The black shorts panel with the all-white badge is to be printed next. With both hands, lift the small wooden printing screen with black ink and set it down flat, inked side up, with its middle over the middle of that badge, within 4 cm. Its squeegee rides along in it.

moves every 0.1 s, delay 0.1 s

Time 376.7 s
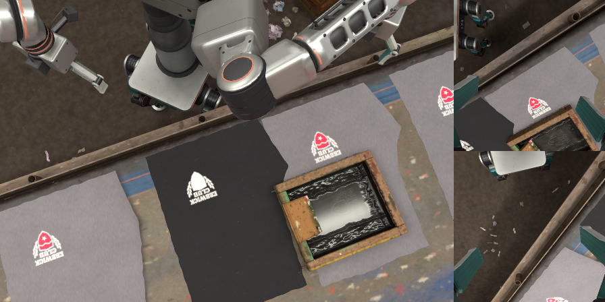C579 R405704338500600500590500457144e335648384 L578705356500600500590500457144e509651309

hold
Re501496502
Re502490505
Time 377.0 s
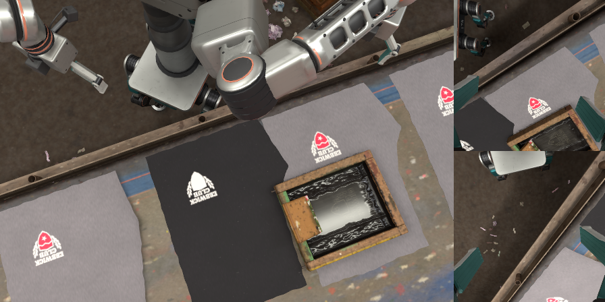C579 R405704338500600500590500457144e335647384 L578705356500600500590500457144e509651309

Re504485508
R503501500500501499460 L502502495500503500460
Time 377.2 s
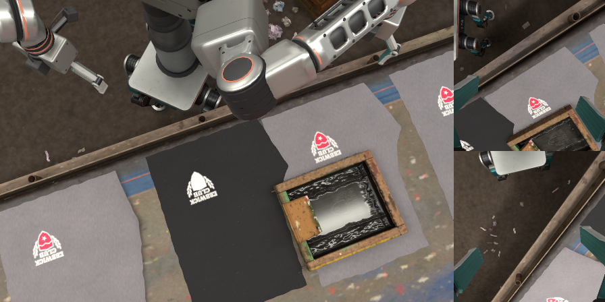C579 R405704338500600500590500457144e336645386 L578705356500600500590500457144e509651309

R509505498500503497460e503498500 L506506486499509500460
R518511496501507494460 L511510473499518499460
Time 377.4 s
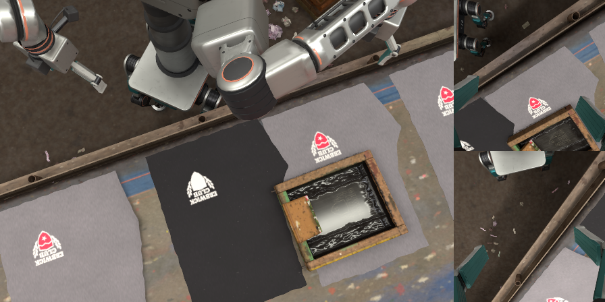C579 R406705338501600500590499456106e337644386 L579705354500600500589500454143e509652309

R529517494502511491460 L517515460498527499460
R537521492502514489460e505522483 L521518452498533498460
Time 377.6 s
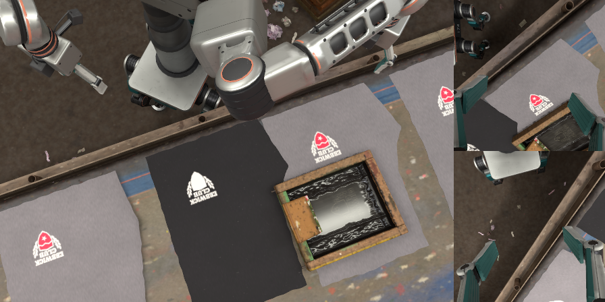C579 R411707337506600501587495451104e337647384 L582708348500600499581499441103e508652308

R541523491502515487460e506525482 L523520448497535498460
R543523492503515487460 L523520447497536498462
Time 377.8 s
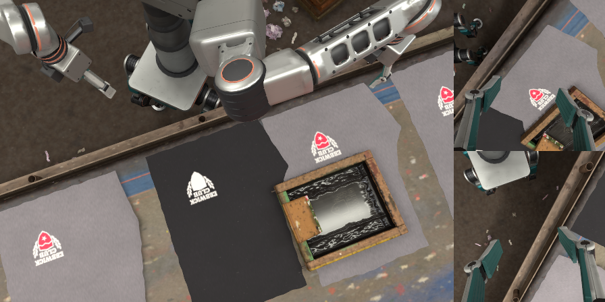C579 R416710336511599501583492445078e338649382 L585710341500600499570499429076e508652308

R543524492504515486500 L523520447497536497500
R544524492505516486500 L523520446497536497500
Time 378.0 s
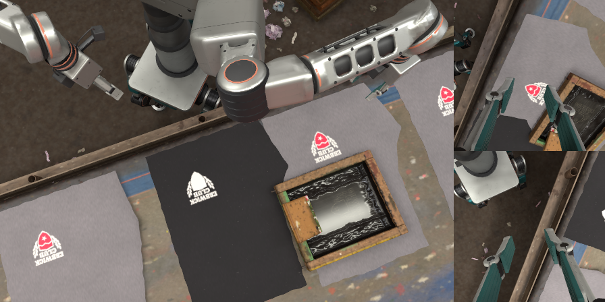C579 R426716334521598502575486435051e340656377 L590715330501600497548497413050e508653308

R543524491505516486500 L523520446497536496500
R543523491506515486500 L523520447497536496500
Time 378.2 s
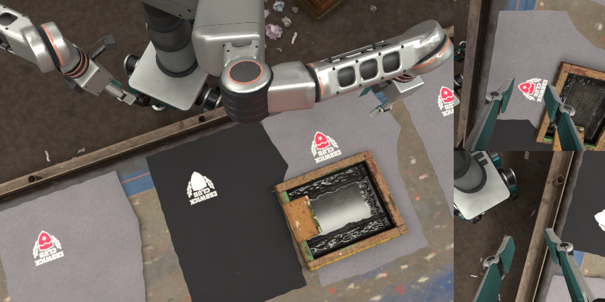C579 R433720333529596503567482428051e342662374 L594719320501600495528495404051e510654308

R543523491506515486500 L524520447497536496500
R543524492507515486500 L524520447497536495500
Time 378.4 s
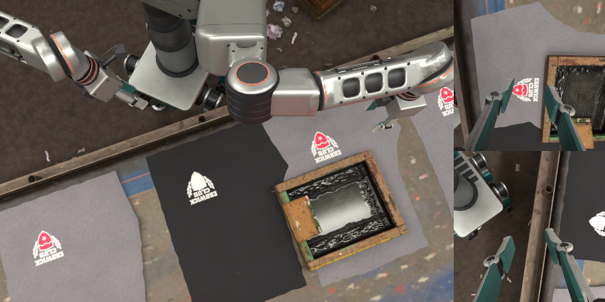C579 R441724331537593504558480421051e344669371 L598722311502600494506493400050e513655307

R544524492507515487500 L524520447498536495500
R543524491508514487500 L523520447498536495500
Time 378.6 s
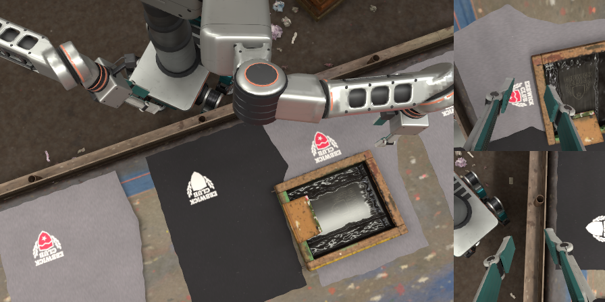C579 R449728330544589505549480415051e346675368 L602726301503600492484493402050e516656307

R543524491508514487500 L523520447498536495500
R543524491509514487500 L524520447497535494500
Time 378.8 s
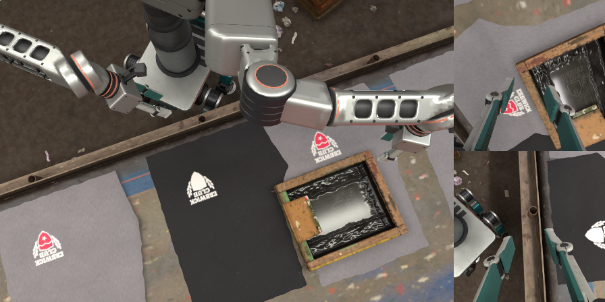C579 R456733328551586505540481410051e349682366 L606729292503600491462493408050e521657307

R543524492510513487500 L524520447497535494500
R543523492510513487500 L524521447497536494500
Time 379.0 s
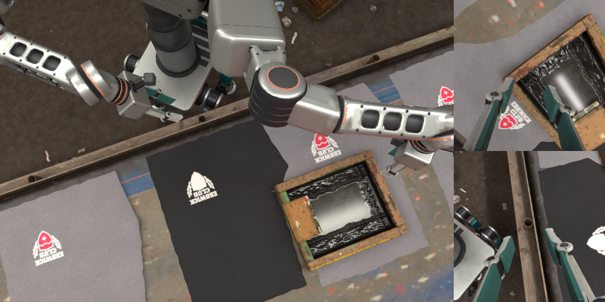C579 R464737327558581506531484406051e353689365 L610733283504599489443493418050e526659307

R543523492511513487500 L524522446498536494500
R542523492511512487500 L524524447498535493500
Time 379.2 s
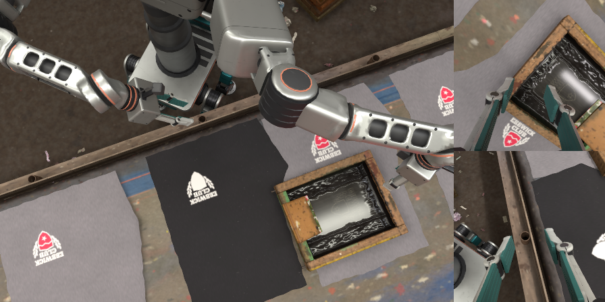C579 R472741325565576506523489403051e357696364 L614737273504599487426494433050e532662308

R539522492510511488500 L524527449498533493500
R533519493509509490500 L520528456498527494500
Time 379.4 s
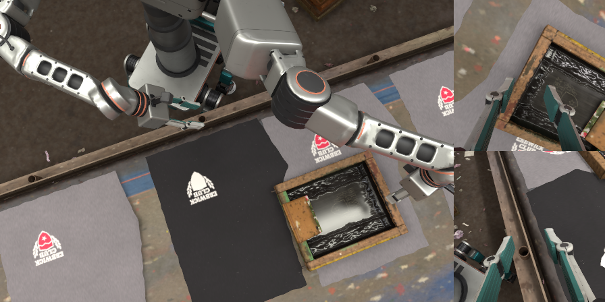C579 R477744324569572507517493402051e359700363 L617740266505599487417496445051e536665308

R525514495507507492500 L515526469498519496500
R516509496505505495500 L510519482498510497500
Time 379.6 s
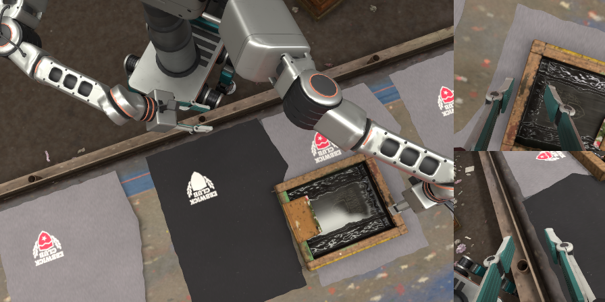C579 R484748323574566507511499401051e364708364 L621746257505599485408499462051e545673310

R507504498 L505510492
R502501499500501499500
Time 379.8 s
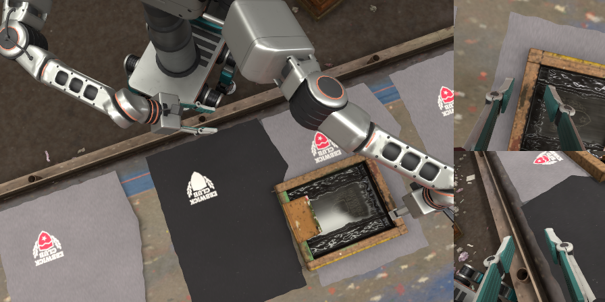C579 R486749322576565507509500400051e366710364 L622749255506599484406500465051e547675310

hold
hold
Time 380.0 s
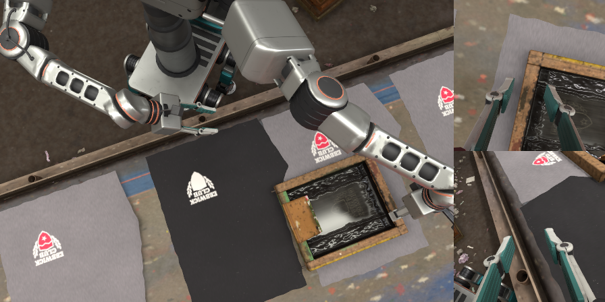C579 R486749322576564507509500400051e366710364 L622749255506598484406500465050e547675310

hold
L500511498
L501521496
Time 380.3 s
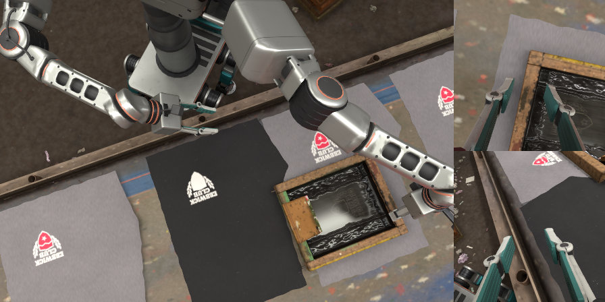C579 R486749322576564506509500400051e365710364 L622749255506598484406500465050e547676310

L502531495
R501500500 L502533495
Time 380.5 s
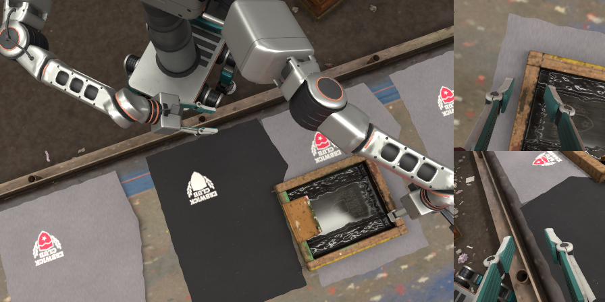C579 R486749322576564506509500400051e365710364 L622753254506598484406500465051e548679310

L502529496
L501522496500501500500
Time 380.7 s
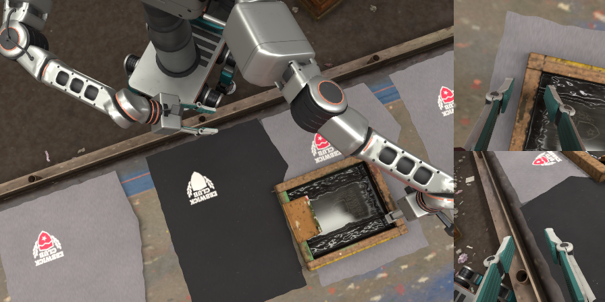C579 R486749322576565506509500400051e365710364 L623759253506598484406500465051e549683310

L501513498
hold
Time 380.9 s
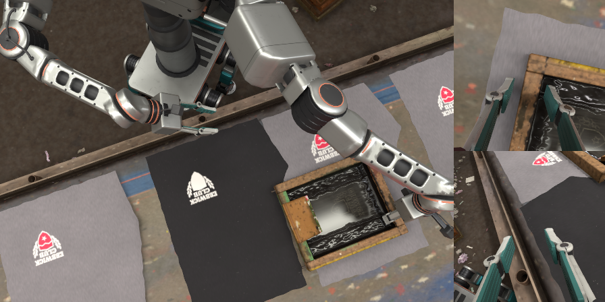C579 R486749322576565506509500400051e365710364 L623763253506599484406500465051e550685310

hold
hold
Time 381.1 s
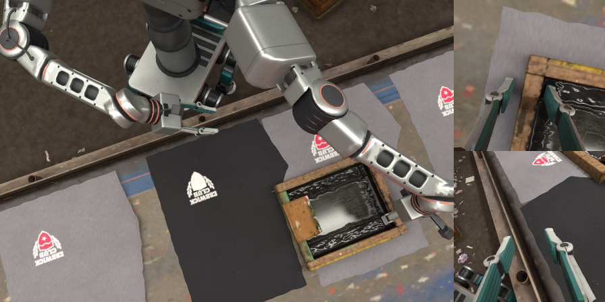C579 R486749322576565506509500400051e365710364 L623764253506599484406500465051e550686310

hold
L500500499500500500460
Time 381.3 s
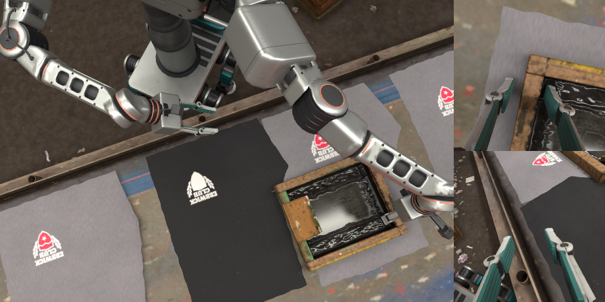C579 R486749322576565506509500400051e365710364 L623764253506599484406500465050e550685310

L500500499500500500460
L500500500500500500460
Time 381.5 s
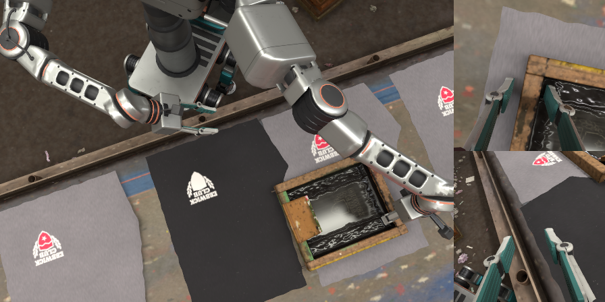C579 R486749322576564506509500400051e365710364 L623764252506599484406500465045e550686310

L500500500500500500460
L500500501500500500474
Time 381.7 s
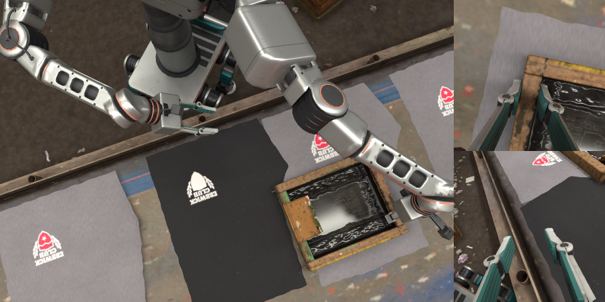C579 R486749322576564506509500400051e365710364 L623764252506599484406500465025e550686310

hold
hold
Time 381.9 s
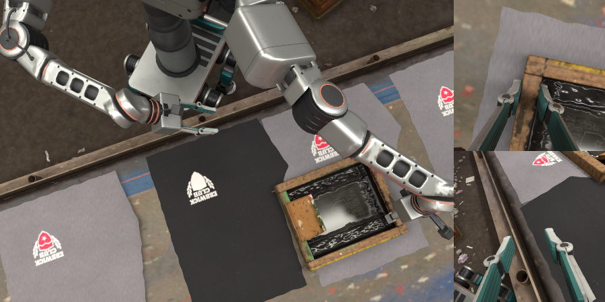C579 R486749322576564506509500400051e366710364 L623764253506599484406500465025e550685310

L501500500498500504500
L502500501497500508500
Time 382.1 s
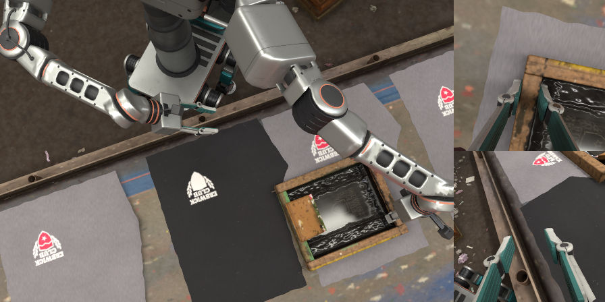C579 R486749322576564507509500400051e366710364 L623764253506598484406499465026e551686310

L503500501496500511500
L503500501495500512500
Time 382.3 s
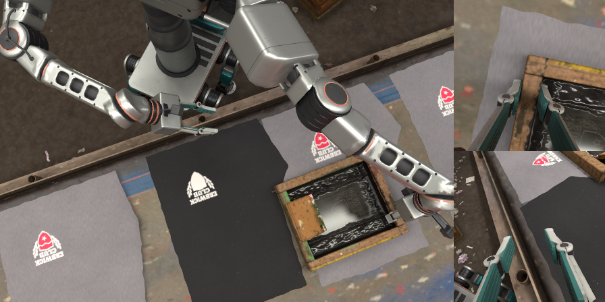C579 R486749322576564506509500400051e365710364 L624764253501598482406495465026e555687313

L502500501496500510500
hold
